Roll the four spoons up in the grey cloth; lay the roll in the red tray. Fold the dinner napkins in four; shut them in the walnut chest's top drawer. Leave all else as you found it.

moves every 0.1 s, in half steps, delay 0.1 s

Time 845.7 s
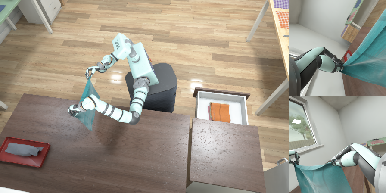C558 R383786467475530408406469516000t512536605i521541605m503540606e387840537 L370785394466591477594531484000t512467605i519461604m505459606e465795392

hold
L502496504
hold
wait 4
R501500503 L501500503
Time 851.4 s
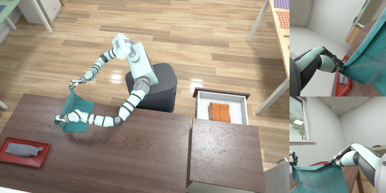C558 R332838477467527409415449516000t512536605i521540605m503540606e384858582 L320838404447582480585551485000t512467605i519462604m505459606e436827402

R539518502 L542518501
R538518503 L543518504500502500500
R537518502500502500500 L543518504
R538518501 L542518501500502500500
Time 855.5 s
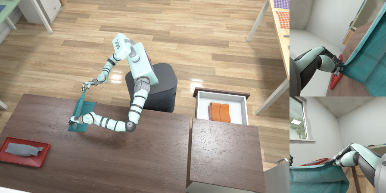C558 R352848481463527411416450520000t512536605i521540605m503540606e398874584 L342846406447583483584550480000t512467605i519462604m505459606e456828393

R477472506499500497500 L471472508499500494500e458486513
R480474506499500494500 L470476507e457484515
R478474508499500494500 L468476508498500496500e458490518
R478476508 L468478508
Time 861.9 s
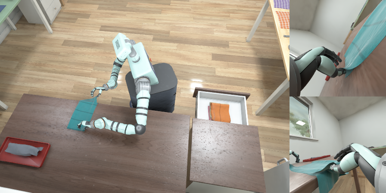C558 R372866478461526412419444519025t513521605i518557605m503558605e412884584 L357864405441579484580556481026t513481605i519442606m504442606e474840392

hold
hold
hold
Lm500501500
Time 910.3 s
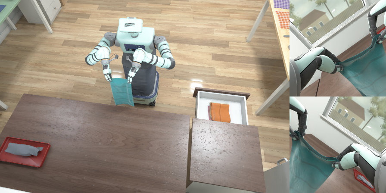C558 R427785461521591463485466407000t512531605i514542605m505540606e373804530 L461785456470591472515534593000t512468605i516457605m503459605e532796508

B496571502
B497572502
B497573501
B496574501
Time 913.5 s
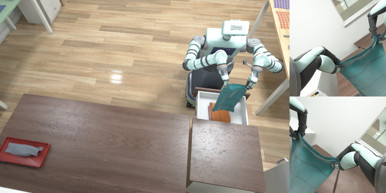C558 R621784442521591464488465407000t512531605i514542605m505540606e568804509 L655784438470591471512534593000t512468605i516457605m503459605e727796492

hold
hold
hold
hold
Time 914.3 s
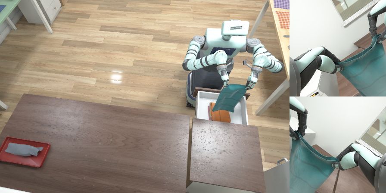C558 R621784442522591464488466407000t512531605i514542605m505540606e568804509 L654784438470591471512534593000t512468605i516457605m503459605e727796492

hold
L501498503
R500504500 L500504500
R502512497503500499500 L500510496503500499500
R504522491 L503522488
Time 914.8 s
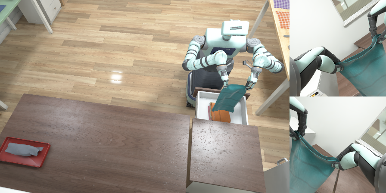C558 R621786442522591464488466407000t512531605i514542605m505540606e568804509 L654785438471591471512534593000t512468605i516457605m503459605e727797492

R504532486504502500500 L504534483504502500500
R506542480506502499500 L504544479506502499500
R505548477506502499500 L506548476506502499500
R505552477507502500500 L506550473507502500500
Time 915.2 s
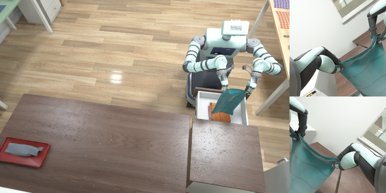C558 R622794438522592467487470406000t512531605i514542605m505540606e569808508 L655794433471592475513530594000t512468605i516457605m503459605e728801491

R505552477508502498500 L505552474507502500500
R505550477507502497500 L505552474506502499500
R505550477506502499500 L505550474506502499500
R504548479507502500500 L505548477507502500500
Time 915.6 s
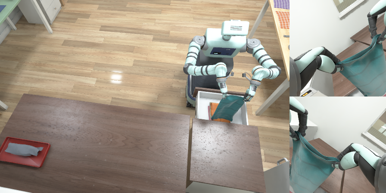C558 R623806432522593472485475404000t512531605i514542605m505540606e571814507 L656807427471594480515525596000t512468605i516457605m503460605e728808491

R505548484507502500500 L505546482507502500500
R505544492506502499500 L505542489506502499500
R503538499506502499500 L504538498506500499500
R501532506508500498500 L501534506508500498500
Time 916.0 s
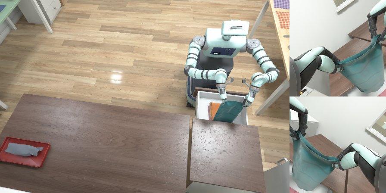C558 R624817428522595477484480403000t512531605i514542605m505540606e573819507 L657817423471595486516520597000t512468605i516457605m503460605e728814490

R501528513508500498500 L502530511508500498500
R501524517508500498500 L504524517508500498500
R503520521508500498500 L503518521508500498500
R504514527508500498500 L504514527508500498500
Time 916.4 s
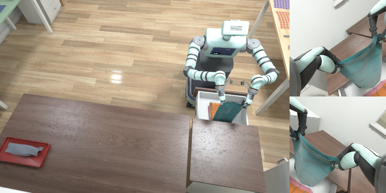C558 R624824431524596483483487402000t512531605i514542605m505540606e572822507 L658824425472596492517513598000t512468605i516457605m503460605e729817491

R505510532510500499500 L505510532510500499500
R504508534510500499500 L506508535511500498500
R505510537511500498500 L505510537511500498500
R505514537513500499500 L505514537511500498500
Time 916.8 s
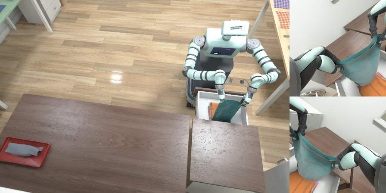C558 R625827438525596490483494402000t512531605i514542605m505540606e570824508 L659827432474596499517506598000t512468605i516457605m503460605e732817491

R505518537513500499500 L505518537513500499500
R507522538514500497500 L507522538514500497500
R506524539514500497500 L507524538514500497500
R506526539514500497500 L506526539514500497500
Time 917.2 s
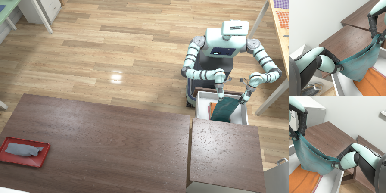C558 R627833446526596499483504402000t512531605i514542605m505540606e568826509 L660833440475597508516497599000t512468605i516457605m503460605e735818493

R506528539514500497500 L506528539514500497500
R506528539513498499500 L507528540514500497500
R506528542513498499500 L506528542513500499500
R507530545514500497500 L508530543513502499500
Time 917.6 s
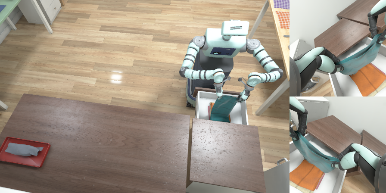C558 R628840454528596508484513402000t512531605i514542605m505540606e565828511 L662840449477596517516486598000t512468605i516457605m503460605e739819494

R507530545514500497500 L507532545514502497500
R507532545513500499500 L507532545514500497500
R507532545513500499500e495522508 L507532545513500499500
R507532545513500499500 L507532545513500499500
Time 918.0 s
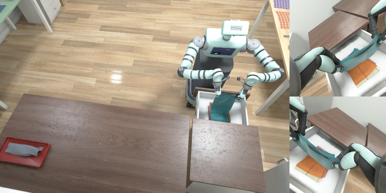C558 R630847464529594517484523404000t512531605i514542605m505540606e562830513 L663847459478594526516477596000t512468605i516457605m503460605e743821496

R507532545513500499500 L508532546514500497500
R507530545514500497500 L508530546514500497500
R507530545514500497500 L507528545511500498500
R507528545513500499500 L507528545511500498500
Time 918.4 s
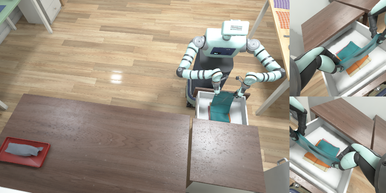C558 R632855474531591527484533407000t512531605i514542605m505540606e559834515 L665855469480591535516467593000t512468605i516457605m503460605e747824498

R507526545513500499500 L507526545513500499500e509520508
R508526546513498499500 L507526545513500499500
R507524545511498498500e496522509 L507524545511500498500
R506522539511500498500e497522508 L507522540511500498500
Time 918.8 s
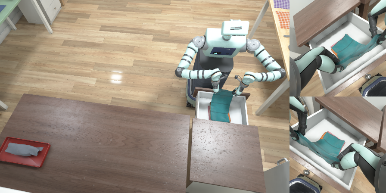C558 R633861484532588535485541410000t512531605i514542605m505540606e557836517 L667862479481588543515459590000t512468605i516457605m503460605e750827500

R504518534510500499500e498516506 L504518534511500498500
R503510525506500499500 L504512524
R504506517503500499500 L502506516503502499500
R502502508503500499500 L502500508503502499500
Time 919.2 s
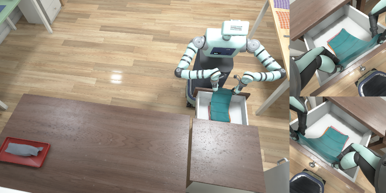C558 R634865491533586540485546413000t512531605i514542605m505540606e557840519 L668866485482586548514454587000t512468605i516457605m503460605e751828501

hold
hold
hold
hold
R500498500 L498498499
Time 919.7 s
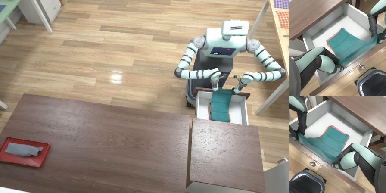C558 R635866491533585541485547413000t512531605i514542605m505540606e557840519 L668866485482585549515453587000t512468605i516457605m503460605e752828501

R500498493 L500500493
R500498486 L500500486
R500498478 L500500478
R501500472 L500502471
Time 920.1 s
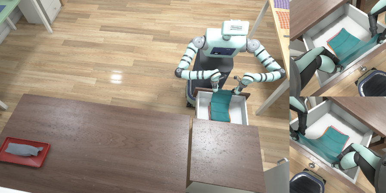C558 R635866488533585541485547413000t512531605i514542605m505540606e557840519 L668866483482585549515453587000t512468605i516457605m503460605e751829501

R499502468 L499506468
R497506467 L497512467
R496512466 L496516466
R494516465500500500500e520522499 L496518466500498500500
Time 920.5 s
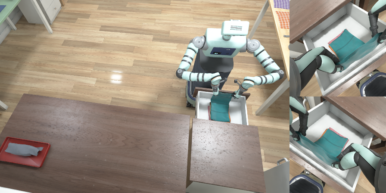C558 R634868481533585541486548413000t512531605i514542605m505540606e560841518 L668869475482585550515452587000t512468605i516457605m503460605e749830500

R494518465503500499500e522524500 L494520465503498499500
R494518465 L494522465
R493520467 L493524467500500500500
R495520468500500500500 L493522467500500500500
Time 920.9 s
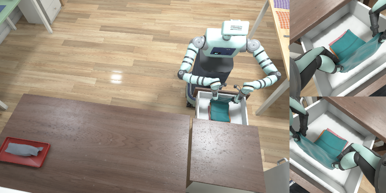C558 R633872473533584543486549414000t512531605i514542605m505540606e563845517 L666874467482584551514451586000t512468605i516457605m503460605e745834499

R496518466 L493520467
R494516465500502500500 L496520466500500500500
R495516468 L495520468
R493516470500500500500 L495518468500500500500
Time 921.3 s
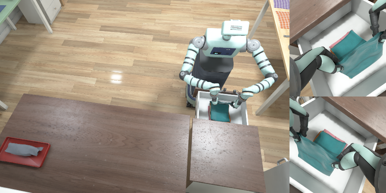C558 R632877465534584543486550415000t512531605i514542605m505540606e567847517 L665880459482584552515450585000t512468605i516457605m503460605e740837498

R493516470 L495518468
R495516468500500500500 L495518468500500500500
R495516468 L493516470
R495514468 L493516470
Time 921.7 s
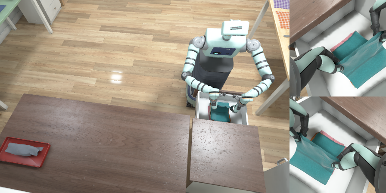C558 R630882457534583544486551415000t512531605i514542605m505540606e571847515 L664884451483583553515449585000t512468605i516457605m503460605e734839496

R495514468 L493516467
R493516470500500500500 L495516468
R493516470 L495516471
R494512472 L494514472501500498500
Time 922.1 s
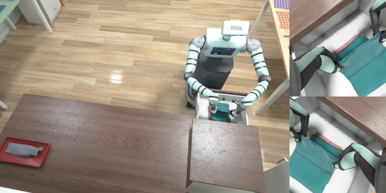C558 R629886449534583545486552415000t512531605i514542605m505540606e577847513 L662889444483583553515449585000t512468605i516457605m503460605e727840495

R495510478 L495512478
R497506486 L497508486
R498502492 L498502492
L499498497
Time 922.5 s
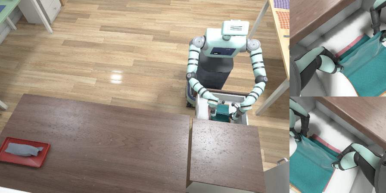C558 R628888444534583545486551415000t512531605i514542605m505540606e581845511 L661892439483582554515448584000t512468605i516457605m503460605e720840494

hold
hold
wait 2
Rt502515495i502490496m499495497 Lt502486495i501509497m501502498
Rt501505498i503500499m499504499 Lt502496498i501500500m501494500
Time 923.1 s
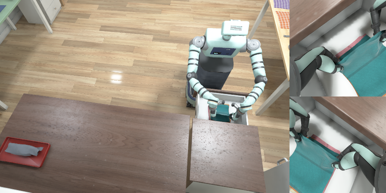C558 R628889444534583545486551415000t512531605i514542605m505540606e582845511 L661892438483583554514448584000t512468605i516457605m503460605e719840494

Rt501493499i503512500m499515500 Lt501508499i502489500m500485500
Rt500489500i502516500m500517500 Lt501512500i500488499m500487500
Rt500487500i501516500m500514500 Lt500514500i500484499m500487500
Rt500492500i500509500m500508499 Lt500508500i500491500
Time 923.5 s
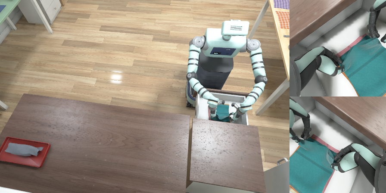C558 R628889444534583545486551415016t513525605i518554605m503554606e582845511 L661892438483583554514448584015t513475604i518448605m503447605e719840494

Rt500497500i500503500 Lt500503500m500496500
Rm500501500
hold
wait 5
R500496500 L499496502497500501500
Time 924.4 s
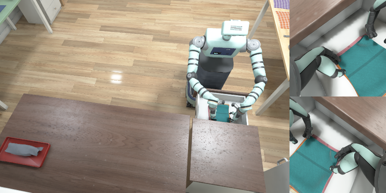C558 R628889444534583545486551415026t513520605i518559605m503558605e582845511 L661892438483583554514448584026t513480604i518441605m503441605e719840494

R499494497497500501500 L498494499494500501500
R498492496490502501500 L499492494490500501500
R498490492483502501500 L499490490484500502500
R498490489479500503500 L498490489479500503500
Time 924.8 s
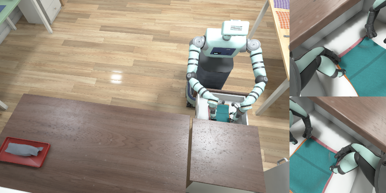C558 R628888442533585540485547413026t513520605i518559605m503558605e581845511 L661892437483586549515453587026t513480604i518441605m503441605e720840494

R497490486476500504500 L497490486475500505500
R498488489476500504500 L498488489477500506500
R499482494478500505500 L499480494481500504500
R500476500482500502500 L500474500482500502500
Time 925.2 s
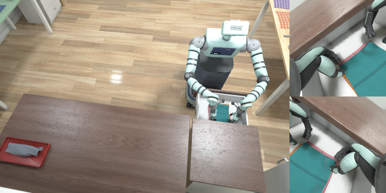C558 R627886439531592525484531406026t513520605i518559605m503558605e578847513 L660890433479592534516469594026t513480604i518441605m503441605e724842495

R500470504484500502500 L501468506484500502500
R501466510487500501500 L502462511486500503500
R502462516489500502500 L502456516489500502500
R503458521489500502500 L503452521489500502500
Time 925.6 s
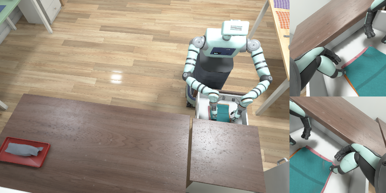C558 R627880439529595514484519403026t513520605i518559605m503558605e574848515 L661883434478595522517481597026t513480604i518441605m503441605e730841496

R504454527490500501500 L504448527491500503500
R504452531492500502500 L504446531492500502500
R504452534492500502500 L505444532492500502500
R499452535492500502500 L510446533493500503500
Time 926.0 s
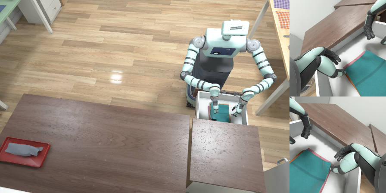C558 R628871445527596506483511402026t513520605i518559605m503558605e569847516 L662872439476596515517489598026t513480604i518441605m503441605e737838497

R494454539493500500500 L516452534494500506500
R484458542494500501500 L525462535495500508500
R475462546494498501500 L535470537496500514500
R470464550 L540474538499500516500e556508534
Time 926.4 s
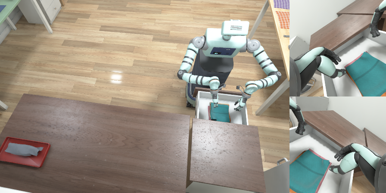C558 R626862453527596500483505402026t513520605i518559605m503558605e563845518 L666863446471595510517495598026t513480604i518441605m503441605e746835500

R469464551497500501500 L542476539499500516500
R468464549496500502500e465492520 L542476539499500516500
R470464547496500502500 L538478537499500516500
R474472540497500501500 L531482530499500513500
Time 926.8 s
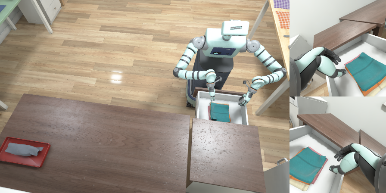C558 R619854464526597497483501401026t513520605i518559605m503558605e554843522 L675858454459591508517499599026t513480604i518441605m503441605e759835508

R482480529 L522488521499500509500
R489488517 L514492511
hold
R499496502
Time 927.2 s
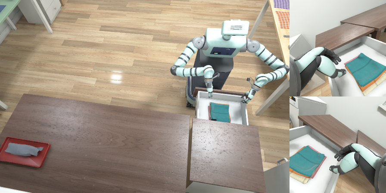C558 R616851469526597496483500401026t513520605i518559605m503558605e548840526 L679856458454588507517500599026t513480604i518441605m503441605e766834515

hold
hold
Re496490500
Re483464501
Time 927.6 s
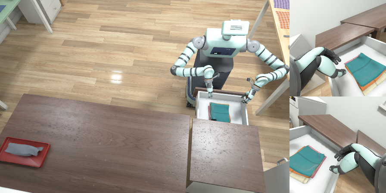C558 R616851469526597496483500401026t513520605i518559605m503558605e548840526 L679856458454589508517500599026t513480604i518441605m503441605e766834515

Re476446501
Rt500503500i500498500m500498500e477444502
R495498504498500496500t500506500i500495500m500495500
R493500507497500493500m500495500e485498516
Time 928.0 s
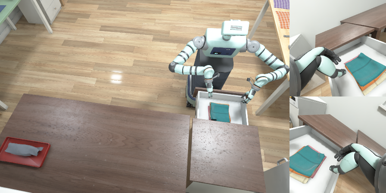C558 R616851469526596496483500401024t513521605i518558605m503558605e544829526 L679856458454589508517500599026t513480604i518441605m503441605e766834515

R487506513495498490500t500505500i500495500m500495500
R481510519492498483500t500505500i500495500m500495500
R476514523491498477500t500505500i500495500m500495500
R470516524489498476500t500505500i500495500m500494500
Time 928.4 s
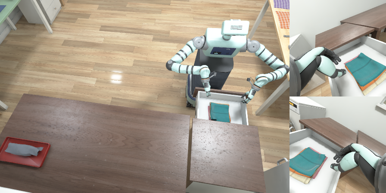C558 R613853471536593491484497401012t513528605i518552605m503551606e538831533 L679856458454588508517500599026t513480604i518441605m503441605e766834515

R469518525489498474500t500505500i500495500m500494500
R471518526489498474500t500505500i500495500m500494500
R471518526487498475500t500505500i500494500m500495500
R471518526487498475500t500503499i500496499m500498499
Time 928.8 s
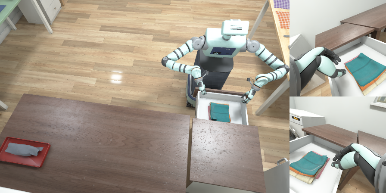C558 R607857477553583484485491402000t513533605i518546606m503544606e530838549 L679856458454588508517500599026t513480604i518441605m503441605e766834515

R474518526489498474500t501515494i499490496m500495497
R474518526489498474500t503527486i498482491m501490495
R473518528489498476500t505531482i498479489m501489494
R474518533488498478500t504522489i498484492m500492496
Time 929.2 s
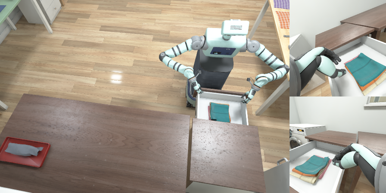C558 R601861482568570478484485402000t512539603i518543605m505541604e525843567 L679856458454589508517500599026t513480604i518441605m503441605e766834515

R476518541488496482500t502512494i499490496m498496498
R480516549488496485500t501503498i500497499m499499500
R483514556488498490500t500498500i500501500m500501501
R481516562487498494500
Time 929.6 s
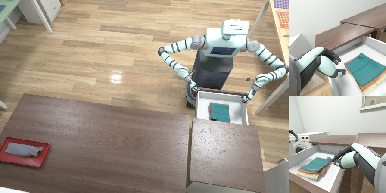C558 R596865491577558474484478404000t512539603i519543605m502540604e524843583 L679856458454589508517500599026t513480604i518441605m503441605e766834515

R484516566487498494500
R485514564487498494500
R485514564487498494500
R485516564487498494500
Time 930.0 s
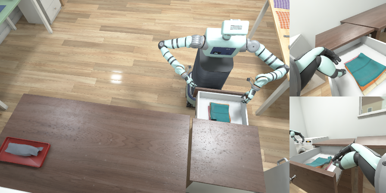C558 R592868505580552470484469406000t512538603i519544605m503541605e524840600 L679856458454589508517500599026t513480604i518441605m503441605e766834515

R490518560488498497500
R500518552487498499500
R513522539483500501500
R523526527480502506500i499498500
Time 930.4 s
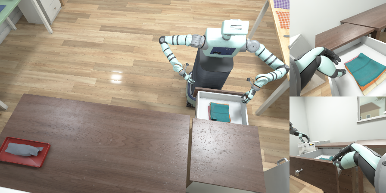C558 R591873517581547465484460410000t512538603i519544605m503541605e527836612 L679856458454589508517500599026t513480604i518441605m503441605e766834515

R537530517477504509500
R547532509476504511500 L501496503
R552534505476504511500
R550534504475506513500
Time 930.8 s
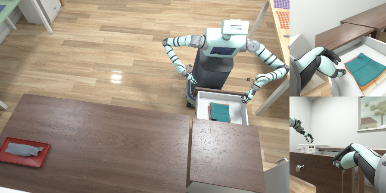C558 R599880519576546454485443419000t512537603i519544606m503541605e536851619 L679856458454589508517500599026t513480604i518441605m503441605e766834515

R550534504477506514500
R551532502478504512500m501500500
R549530498478504512500
R545526496481506511500
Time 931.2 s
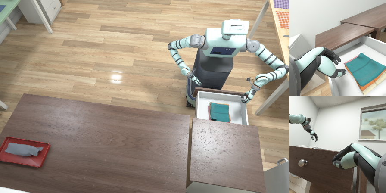C558 R610888519570543442488428432000t512537603i519544606m503541605e550866622 L679856458454589508517500599026t513480604i518441605m503441605e766834515

R544520491485508509500
R545516486487506508500
R542512482487506508500
R542510479487508508500
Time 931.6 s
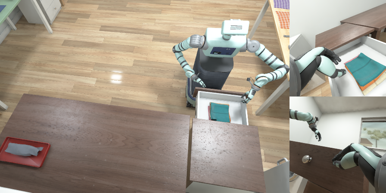C558 R620893516563540434490419442000t512537603i519544606m504541605e562875621 L679856458454589508517500599026t513480604i518441605m503441605e766834515

R542510479488508507500
R541510481490506508500
R535510482491506506500
R531508485492506505500
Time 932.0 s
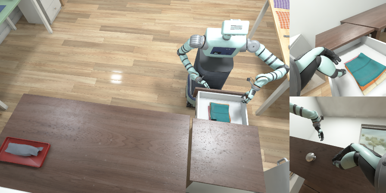C558 R629896511557537427491414450000t512537603i519544606m504541605e574882618 L679856458454589508517500599026t513480604i518441605m503441605e766834515

R522504488495504504500
R513502494496502502500m499500500
R506500499
hold
